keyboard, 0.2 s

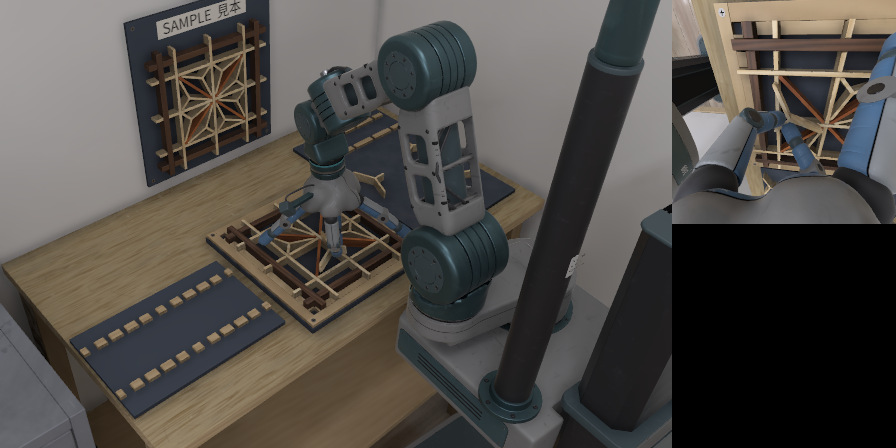R 42 892 1010, 13 99 -4, 3 4 100, 0, tips 0 -10 159, 129 0 133, 0 8 157, -126 0 136. Base. Camera 1759, 3 64 77, 100 -5 0

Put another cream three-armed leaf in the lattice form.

> d1 f3 w1 k2 e1
